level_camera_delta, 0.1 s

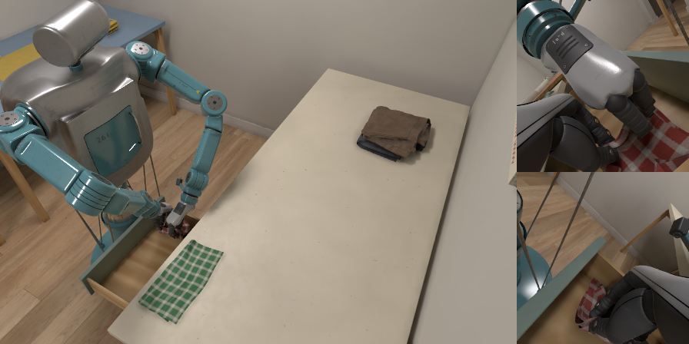R -358 1138 851, -9 98 -15, 50 17 85, 0, tips 14 36 124, 21 48 125, 5 49 126. L -300 1139 817, -9 99 -14, 50 17 85, 0, tips 15 -34 125, 22 -48 125, 8 -50 125. Base. Camera 1852, 0 71 71, 100 0 0

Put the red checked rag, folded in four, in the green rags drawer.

R491507485497500502500t505531485i497482490m501487492 L493507485497500502499t503467485i497521489m497510494 B500500500
